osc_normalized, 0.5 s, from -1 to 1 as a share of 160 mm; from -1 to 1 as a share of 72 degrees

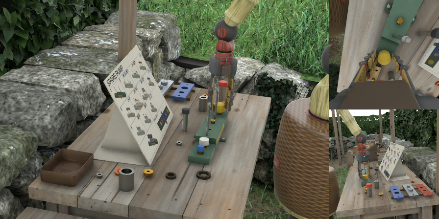R 375 -209 75, 0 -1 -100, 100 9 0, 51. Base. Camera 751 1636 804, -9 -92 -38, -100 8 5

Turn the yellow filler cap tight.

[-0.003, -0.002, 0.002, -0.001, 0.003, 0.017, 0.52, 0.000, 0.000, 0.000]
